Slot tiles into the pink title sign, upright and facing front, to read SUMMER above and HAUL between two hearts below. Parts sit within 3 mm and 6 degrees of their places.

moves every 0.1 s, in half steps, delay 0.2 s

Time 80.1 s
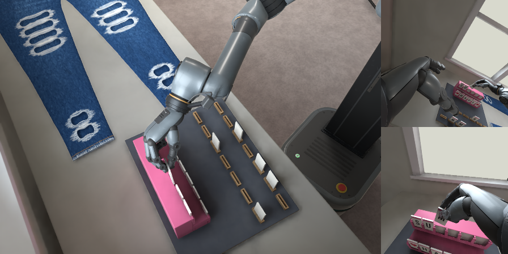C560 R477680329513581442410486460000t517540624i524557625m506554625r487542556e545653441 L596637303423547543548499588096t517513622i529394624m506393625r482393621e728642319

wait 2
R503502501501498502500
R505506503502494506500
R505508503504492507500
R507508502504492507500
R505508503502494506500m500491495r500501500
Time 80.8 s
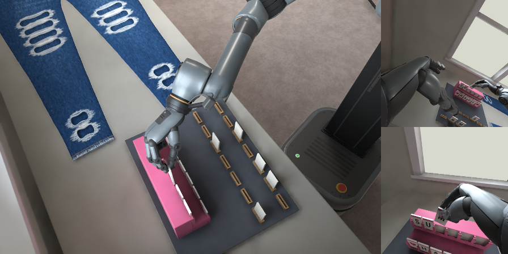C560 R478681330512582443411484457000t517540624i524557625m506554625r487542556e545653442 L596637303423547543548499588096t517513622i529394624m506393625r482393621e728642319

R503512501
R498510501
R494506502
R494502502503500501500
R496504499
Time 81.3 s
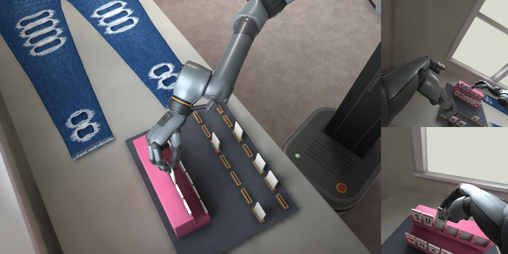C560 R478684330512583445413482454000t517540624i524556625m506554625r486543556e545653442 L596637303423547543548499588096t517513622i529394624m506393625r482393621e728642319

R499506498505500503500e496492495
R503508495510498505500
R502506493510498505500
R502506493511498503500
R503506495511500503500
